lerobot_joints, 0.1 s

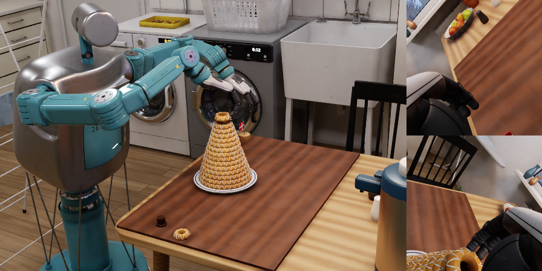R joints 110 5 -72 79 70 -77 33, 588 87 246, 2 2 -100, 76 65 3, 40, tips 16 18 124, 21 73 125, 4 73 125. L joints 94 88 -74 126 65 -67 44, 497 386 136, 1 5 -100, -100 -3 -1, 67, tips 15 -6 124, 22 -87 125, 4 -88 125. Torso joints 166. Base. Camera 1425 -1375 881, -49 78 -39, 86 51 -5
{"right_j1.pos": 110.4, "right_j2.pos": 5.3, "right_j3.pos": -72.0, "right_j4.pos": 78.6, "right_j5.pos": 70.5, "right_j6.pos": -76.5, "right_j7.pos": 32.8, "right_grip.pos": 42, "right_thumb_x.pos": 15.5, "right_thumb_y.pos": 18.2, "right_thumb_z.pos": 124.2, "right_index_x.pos": 21.2, "right_index_y.pos": 73.4, "right_index_z.pos": 125.1, "right_middle_x.pos": 3.5, "right_middle_y.pos": 73.3, "right_middle_z.pos": 125.1, "left_j1.pos": 93.9, "left_j2.pos": 87.5, "left_j3.pos": -74.3, "left_j4.pos": 126.2, "left_j5.pos": 65.1, "left_j6.pos": -67.1, "left_j7.pos": 44.0, "left_grip.pos": 70, "left_thumb_x.pos": 14.6, "left_thumb_y.pos": -5.8, "left_thumb_z.pos": 124.4, "left_index_x.pos": 21.5, "left_index_y.pos": -87.4, "left_index_z.pos": 125.4, "left_middle_x.pos": 3.7, "left_middle_y.pos": -87.9, "left_middle_z.pos": 125.3, "t1.pos": 166.0, "forward.pos": 0.0, "left.pos": 0.0, "turn_left.pos": 0.0}

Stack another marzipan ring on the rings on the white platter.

{"right_j1.pos": 110.3, "right_j2.pos": 5.4, "right_j3.pos": -72.1, "right_j4.pos": 78.8, "right_j5.pos": 70.3, "right_j6.pos": -76.4, "right_j7.pos": 32.9, "right_grip.pos": 26, "right_thumb_x.pos": 16.2, "right_thumb_y.pos": 33.1, "right_thumb_z.pos": 121.4, "right_index_x.pos": 20.8, "right_index_y.pos": 64.3, "right_index_z.pos": 123.4, "right_middle_x.pos": 3.8, "right_middle_y.pos": 66.8, "right_middle_z.pos": 123.2, "left_j1.pos": 93.9, "left_j2.pos": 87.5, "left_j3.pos": -74.3, "left_j4.pos": 126.2, "left_j5.pos": 65.1, "left_j6.pos": -67.1, "left_j7.pos": 44.0, "left_grip.pos": 69, "left_thumb_x.pos": 15.1, "left_thumb_y.pos": -7.6, "left_thumb_z.pos": 124.4, "left_index_x.pos": 21.5, "left_index_y.pos": -85.5, "left_index_z.pos": 125.4, "left_middle_x.pos": 3.7, "left_middle_y.pos": -86.0, "left_middle_z.pos": 125.3, "t1.pos": 166.1, "forward.pos": 0.2, "left.pos": 0.1, "turn_left.pos": 0.0}
